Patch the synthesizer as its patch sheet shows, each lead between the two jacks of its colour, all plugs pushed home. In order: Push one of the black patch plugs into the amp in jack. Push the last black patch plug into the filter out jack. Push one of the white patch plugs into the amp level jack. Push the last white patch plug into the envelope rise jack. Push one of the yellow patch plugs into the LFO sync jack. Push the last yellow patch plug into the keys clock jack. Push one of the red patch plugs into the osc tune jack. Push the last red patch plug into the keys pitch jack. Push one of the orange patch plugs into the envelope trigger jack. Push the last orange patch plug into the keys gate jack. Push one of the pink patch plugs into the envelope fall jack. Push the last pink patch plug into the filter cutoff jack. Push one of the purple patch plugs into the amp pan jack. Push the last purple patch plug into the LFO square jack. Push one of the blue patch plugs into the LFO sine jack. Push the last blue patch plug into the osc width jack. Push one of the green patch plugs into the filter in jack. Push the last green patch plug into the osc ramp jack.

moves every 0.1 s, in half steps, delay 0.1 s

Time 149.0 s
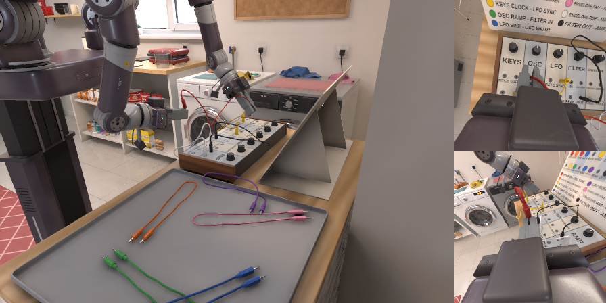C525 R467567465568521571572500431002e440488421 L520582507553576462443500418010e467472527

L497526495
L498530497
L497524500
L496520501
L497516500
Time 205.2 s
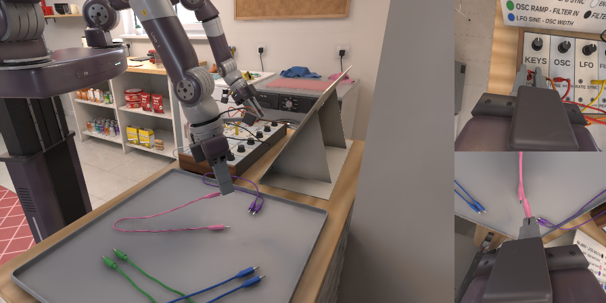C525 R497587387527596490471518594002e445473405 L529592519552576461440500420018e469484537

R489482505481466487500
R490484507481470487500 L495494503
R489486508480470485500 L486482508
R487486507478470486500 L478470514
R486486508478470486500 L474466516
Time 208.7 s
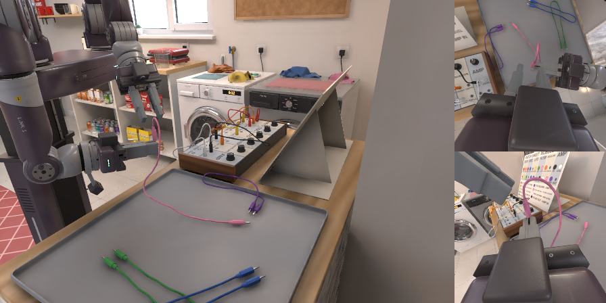C525 R456571412585510551552500414002e404497384 L454556418534577446415501447030e421447472

L499498498
hold
hold
hold
hold
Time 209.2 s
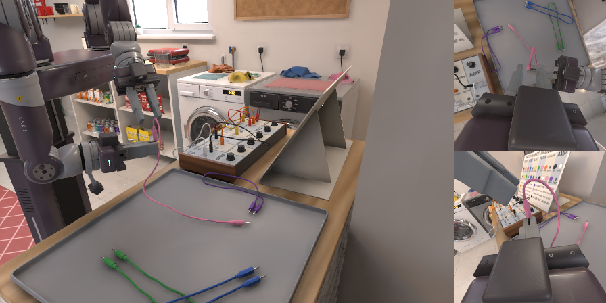C525 R456571412585510552552500414002e404497384 L453556415534577445415500448030e421448472

R501498504 L499498506
hold
R498498504
L500500503
hold
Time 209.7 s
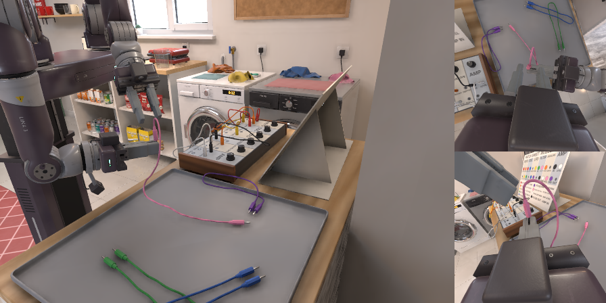C525 R456571412585510551552500414002e404497384 L453556415534577445415500448030e421447472

hold
L511524485500500500495
L522548469
L522544472
L514524485
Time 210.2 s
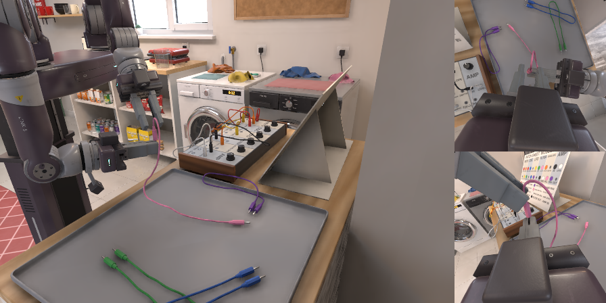C525 R456571412585511551552500414002e404497384 L455561412534577445415500448025e423453468

L505508497
L500500503500500500475
hold
hold
hold
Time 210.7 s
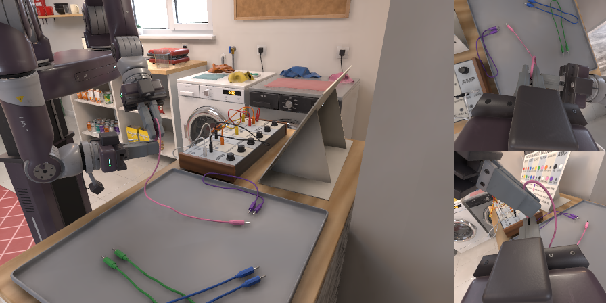C525 R456571412585510552552500414002e404497384 L457564409533577445415500448009e425456466

R498498501500500500513
hold
L498498504499500498500
hold
L500498503
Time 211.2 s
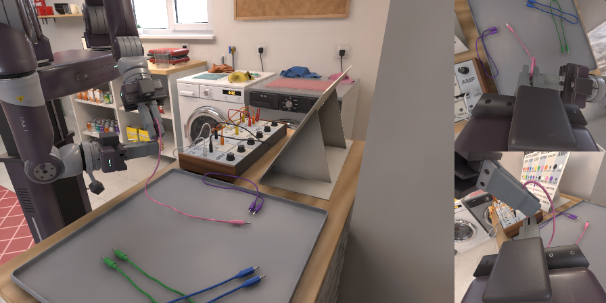C525 R456571412585510552552500415002e404497384 L457564409533577445415500448009e425456466

hold
R494498499500502500500 L502498503
R478492486496518501500e475488489 L514496512e500500497
R460486472484534502500e456472480 L529494526500498500500e519496516
R471482467463534507500e467446489 L536492543500496500500e512498513
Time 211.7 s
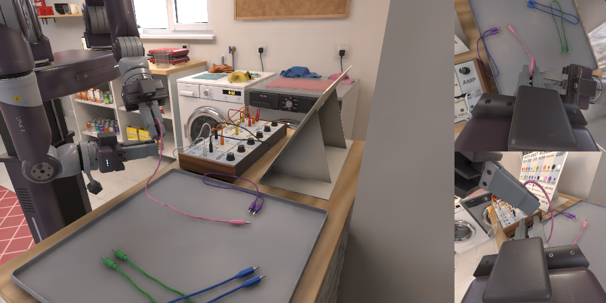C525 R455571411587511547548499412015e402496383 L459564410534577445415500448009e425456467

R495482469445528512500 L536494558500492500500
R518482477433516516500 L537494565500488500500
R531486485431504520500 L533498567500484500500
R537486486429498521500 L531498567499482498500
R537488486429496521540 L526500567499482498500
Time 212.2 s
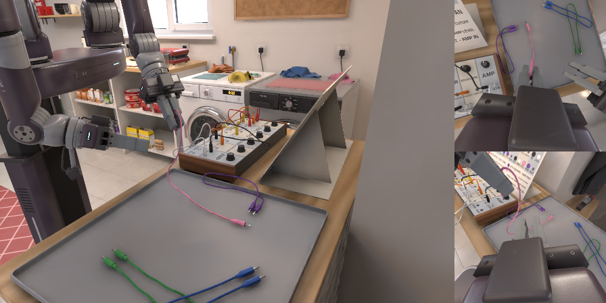C525 R453567403592533520531465412015e402478389 L467563422537577447418500442009e431454474

R536488489429492524540 L526498567500482500500
R540486486431492527538 L526498567502480499500
R546484485434492532500 L527498569502480499500
R550484484439492539500 L526500570499480498500
R558482481452492549500 L526500570499480498500
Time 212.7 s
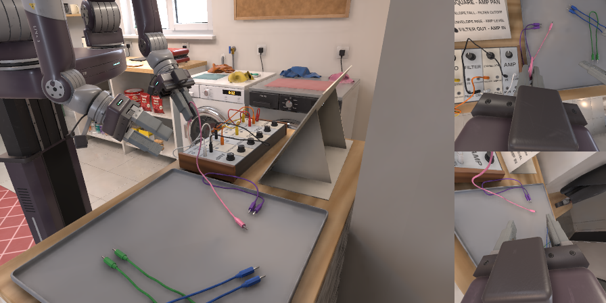C525 R465564399580560494551427454065e409462409 L475563441546576455430500429009e436452480

R564480479467492560500 L526502567500480500500
R560480484485484565500 L525512566502482499500
R553482492496474567500 L521522564502482499500
R545484487491464560500 L511538553500482500500
R540484484478456552500 L503552542500484500500
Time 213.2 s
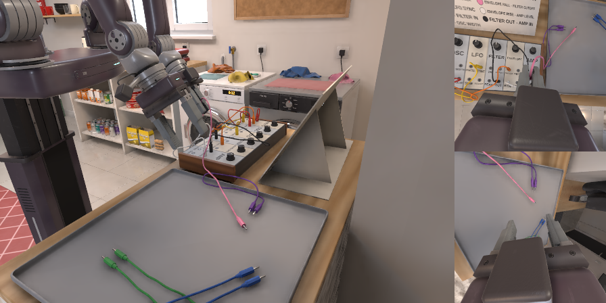C525 R480560396543589485587454482065e417452417 L482565458553576463443500418009e442453487

R540484484469452547500 L497560527500486497500
R543482484464456543500 L490560517500488497500
R538486488466468532500 L489548508500492500500
R527490490475480520500 L492532506
R514494495487490509500 L492516503
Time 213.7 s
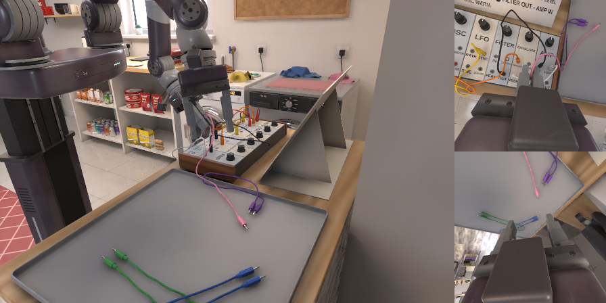C525 R492556392512595472597494523065e432457419 L482580464558576469453500412009e447467483

hold
hold
hold
hold
R498498501
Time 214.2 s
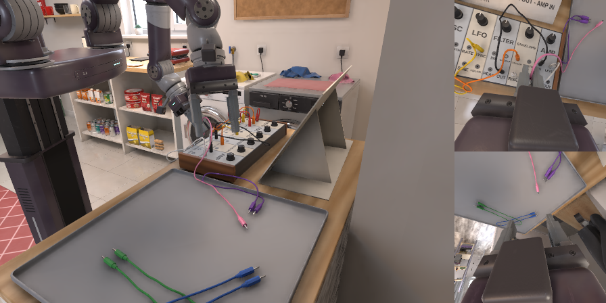C525 R494556391510594467596500528065e434459420 L481582464557576469453500412009e447469482

hold
L500500500
hold
hold
hold
R507522495500498500461 L502512506
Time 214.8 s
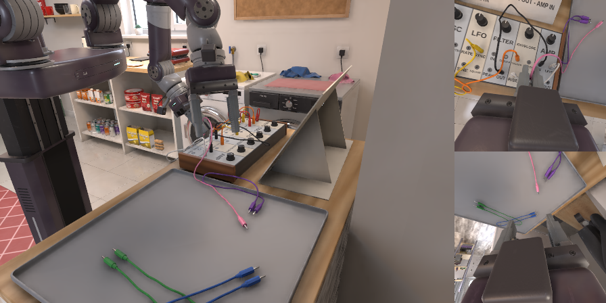C525 R494555391510594467596500528065e434459420 L481582464557576469453500412009e447469482

R516550488503498500500 L505526507
R523572481507496503500 L503530505
R526580479510494503500 L502524503
R527586476510494503500 L500520503
R527586476510494500500 L497516502
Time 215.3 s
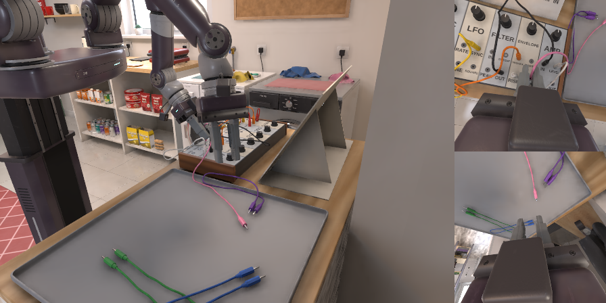C525 R499571387508596473595501531026e441470415 L482588465557576469453500412009e449474482

R527584476510494500500 L497510502
R526580479508494501500
R522566482506494501500
R515544490
R507520495
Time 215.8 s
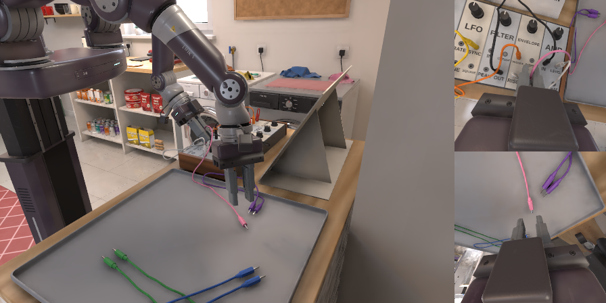C525 R506591381506598481593501536026e449491409 L482590465558576469453500412009e450477482

hold
hold
hold
R504514492500500500489 L498508501
R509532481 L500518500
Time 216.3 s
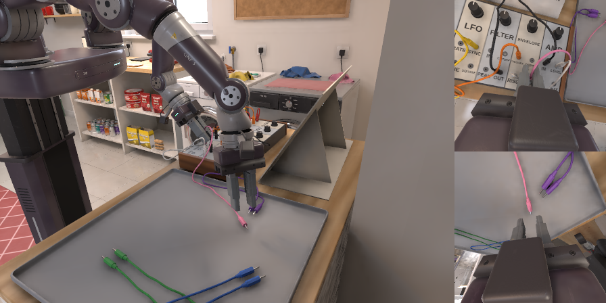C525 R506593380507598480593500536023e449494408 L482590465558576469453500412009e450477482

R509540479 L498522501
R510538480 L498524501
R510532486
R506526491 L498514501
R502516496 L498504501
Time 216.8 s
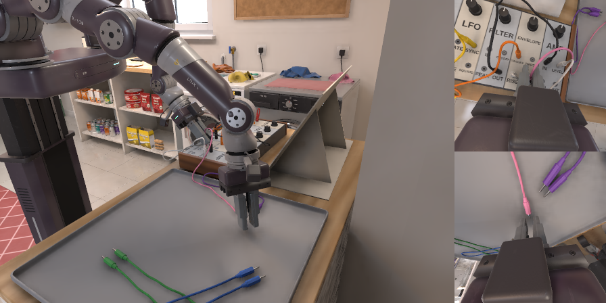C525 R509603376507598481593500536015e450507405 L482592465558575469453500412009e450479481

R500510500 L500496500
L500494500
hold
hold
R496496501499500498485
